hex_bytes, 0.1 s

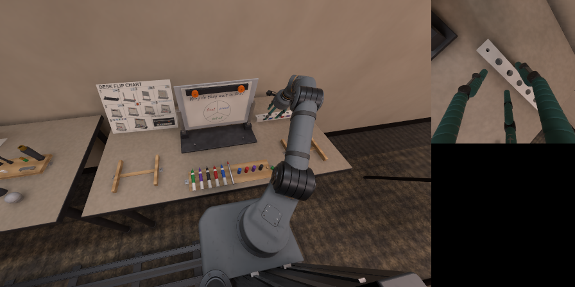R 373 669 761, -6 94 34, -17 -34 92, 76. Base. Camera 734, 0 79 61, 100 0 0

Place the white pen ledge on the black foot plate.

805800888800800800676800800800
